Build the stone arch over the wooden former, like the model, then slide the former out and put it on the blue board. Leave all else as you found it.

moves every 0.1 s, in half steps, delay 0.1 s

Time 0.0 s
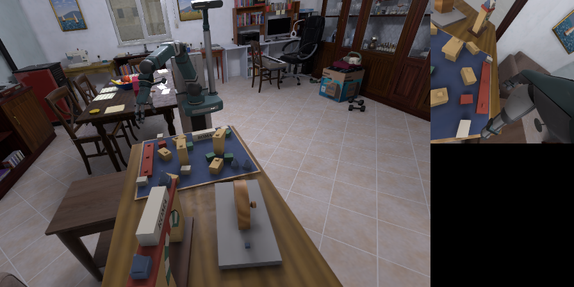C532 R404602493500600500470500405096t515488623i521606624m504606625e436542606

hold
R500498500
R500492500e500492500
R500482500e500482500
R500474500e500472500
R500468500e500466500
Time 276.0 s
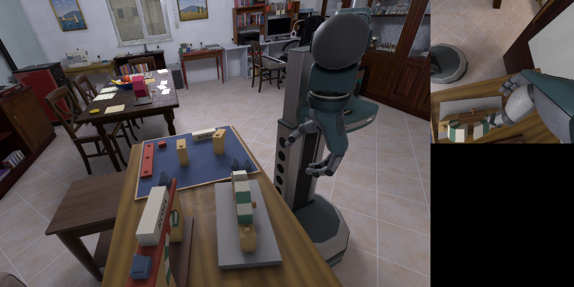C532 R537572350457579543560561448056t515511625i521582626m504583625e589524412

B431502479
B431502479
B430502479
B430502480
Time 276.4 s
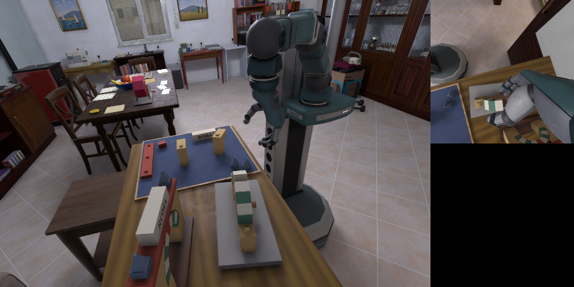C532 R518572383460579545557561444056t515511625i521582626m504583625e573524442

B432502480
B435502482
B439502483
B444502485
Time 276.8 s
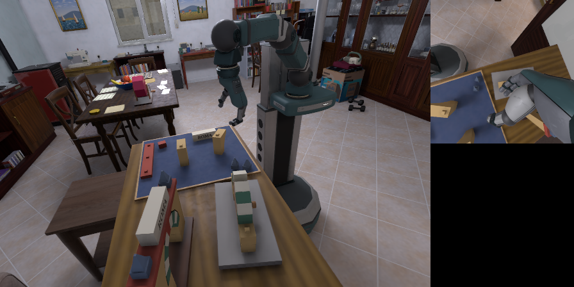C532 R501572417463580548553561441056t515511625i521582626m504583625e559524472

B449502487
R502498499 B456501490
B463501492
R503500497 B471501493
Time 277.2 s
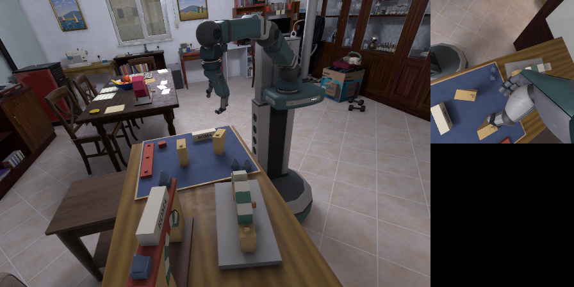C532 R489571444465580549550560438056t515511625i521582626m504583625e549524500

B478501495
B487501498
hold
hold
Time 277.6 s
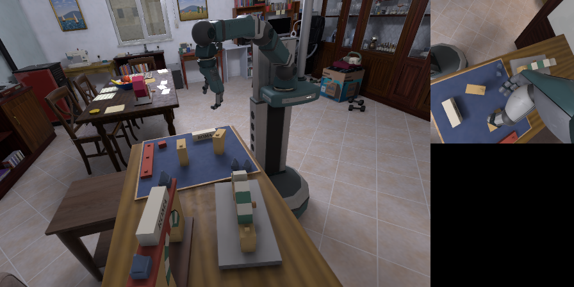C532 R487571451465580550550560438056t515511625i521582626m504583625e547524506

hold
hold
hold
hold
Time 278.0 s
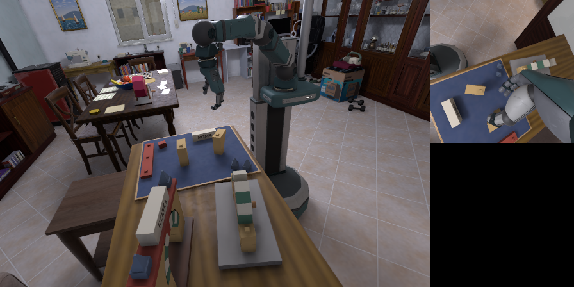C532 R487571451465580550550561438056t515511625i521582626m504583625e547524506

hold
R490506502498508501500 B500500500
R480512505495516504500
R470520507494522505500
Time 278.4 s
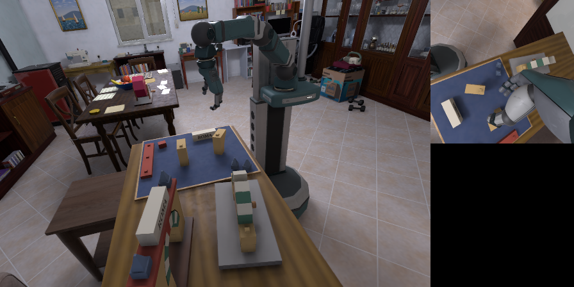C532 R485572451467580551546561435056t515511625i521582626m504583625e547524506

R463522510493526508500
R457526513491530509500
R454528514491532509500
R451530513489534509500
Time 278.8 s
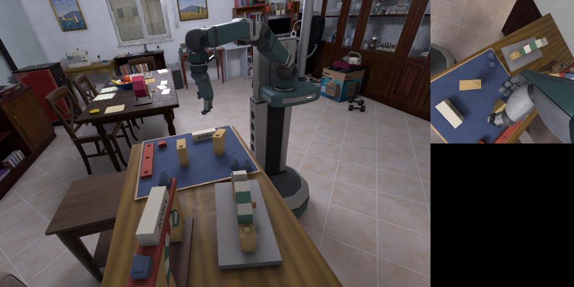C532 R477578453473581552528558424056t515511625i521582626m504583625e544524508

R451532513488536508500
R452530515488534508500
R451530518488534508500
R449528519488534508500
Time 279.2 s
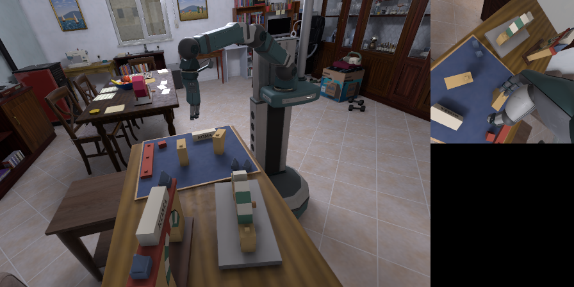C532 R467584456482584551503552415056t515511625i521582626m504583625e540526511

R449528519486534508500
R450530521486534508500
R451530522486534508500
R448530521485534507500
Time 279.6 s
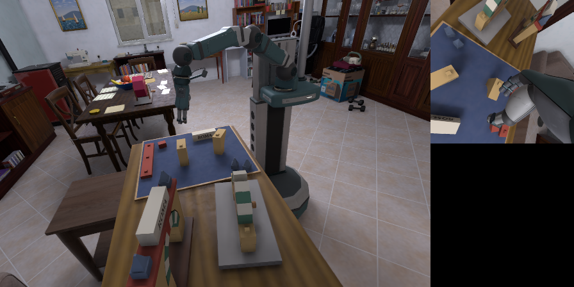C532 R456591461490588546478544413056t515511625i521582626m504583625e536527514

R449530523485534507500
R450530525485534507500
R450528525485532507500
R448530526484532507500
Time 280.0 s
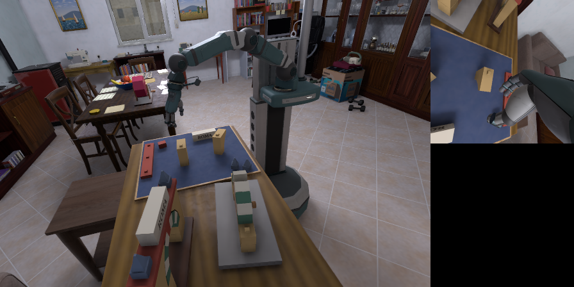C532 R444599466498593537451532419056t515511625i521582626m504583625e531530518

R447530529484534507500
R448530530484534507500
R449530532484532507500
R449530532484532507500
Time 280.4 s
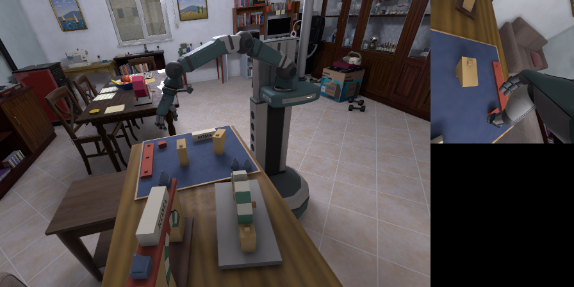C532 R433606472501597525430519431056t515511625i521582626m504583625e527533521

R450530534482532508500
R452534535482530508500
R454536534484528507500
R458538533485526505500
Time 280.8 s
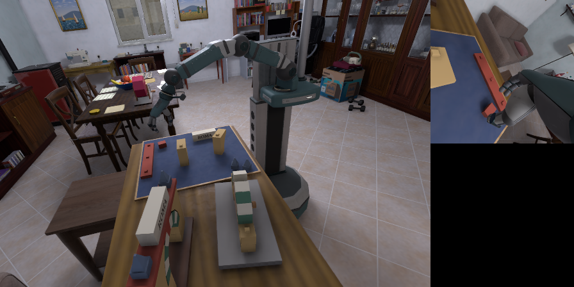C532 R424612478501599514417508445056t515511625i521582626m504583625e524536524

R464544527486522504500
R472546521489516505500
R481548517491512504500
R490542511
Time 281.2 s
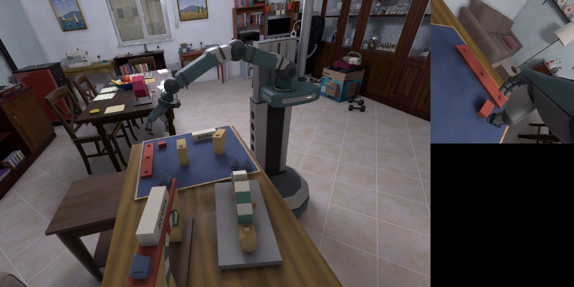C532 R416622483499600504409501458056t515511625i521582626m504583625e520541526

R495534504498502501500
R498518501
hold
R501500502
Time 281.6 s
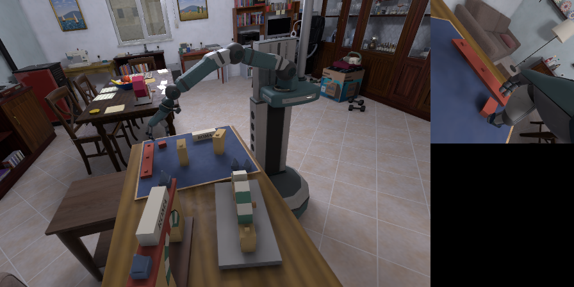C532 R415628483499600503408500460056t515511625i521582626m504583625e518544527

hold
R500502500
R500516500501498502500
R502532499
R502536499
R500536500502498499500
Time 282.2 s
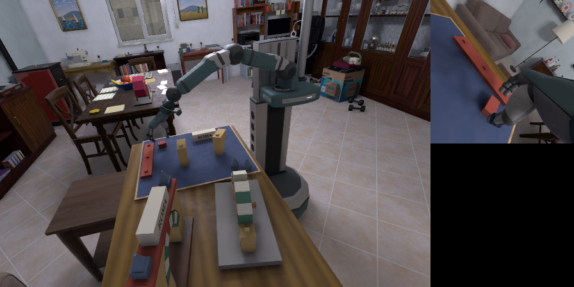C532 R416632483498600503409500459056t515511625i521582626m504583625e518547526

R500530500
R500522500
R500512500
hold
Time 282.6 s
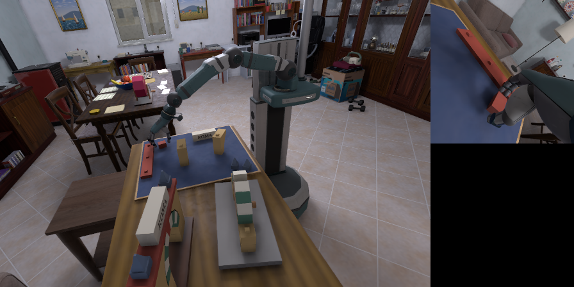C532 R416638483498600504409500458056t515511625i521582626m504583625e516550526

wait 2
Rt500505500i500495500m500495500
hold
Ri500495500m500495500
Rt500504500i500494500m500495500
